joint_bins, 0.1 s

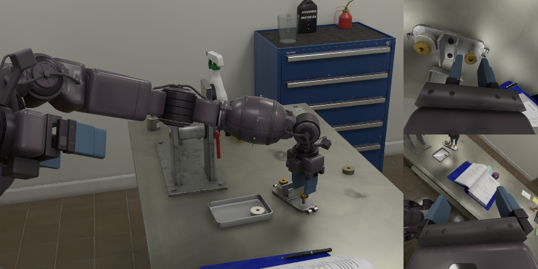R joints 62 51 -29 120 -86 61 -25, 498 -40 499, 21 85 -48, 92 -1 38, 94. L joints 27 62 -18 44 -113 81 -137, 503 733 67, 0 0 -100, 93 -36 0, 33. Torso joints 359. Camera 1024 -474 800, -53 75 -40, 82 56 -4

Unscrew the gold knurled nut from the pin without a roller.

128 128 128 128 128 128 128 255 130 126 127 123 127 125 125 90 128
